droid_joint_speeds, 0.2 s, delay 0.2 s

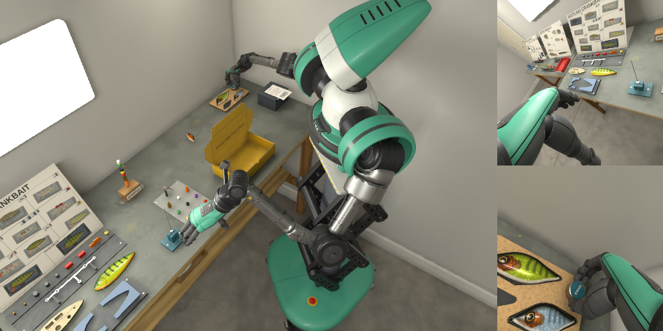R joints 1 57 29 28 59 -37 -14, 221 -837 31, 0 1 -100, 56 -83 -1, 29, tips 15 24 124, 23 68 125, 6 69 125, -10 43 56, -22 42 51. L joints 29 20 -13 116 18 -101 21, 498 195 281, 0 0 -100, -100 0 0, 96, tips 15 12 123, 21 -106 124, 4 -106 125, -13 -107 122, -28 -104 102. Torso joints 386. Base. Camera 487 845 1230, -13 -67 -73, -97 23 -4

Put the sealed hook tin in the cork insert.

[0.05, 0.01, -0.02, -0.05, 0.01, 0.01, -0.04, 0.85, 0.000, 0.000, 0.000, 0.000, 0.000, 0.000, 0.000, 0.000, 0.000, 0.000, 0.000, 0.000, 0.000, 0.000, 0.000, 0.01, 0.00, -0.01, 0.00, -0.01, 0.00, 0.00, 0.00, 0.000, 0.000, 0.000, 0.000, 0.000, 0.000, 0.000, 0.000, 0.000, 0.000, 0.000, 0.000, 0.000, 0.000, 0.000, 0.000, 0.000, 0.000, 0.00]
